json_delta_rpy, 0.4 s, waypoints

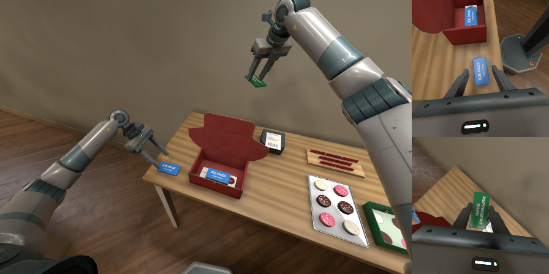R 836 -89 383, 38 16 -91, 41 -91 1, 50. L 547 296 77, -7 -57 -82, -99 12 0, 70. Base. Camera 138 16 665, 71 12 -70, 17 -99 0

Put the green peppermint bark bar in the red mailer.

{"right": {"position": {"x": -156.0, "y": 53.3, "z": 9.7}, "rotation": {"roll": 0.0, "pitch": 0.4, "yaw": 16.3}, "grip": 0.38}, "left": {"position": {"x": 0.0, "y": 0.1, "z": 0.2}, "rotation": {"roll": 0.2, "pitch": 0.0, "yaw": 0.0}}, "base": {"forward": 0.0, "left": -0.1, "turn_left": 0.0}}
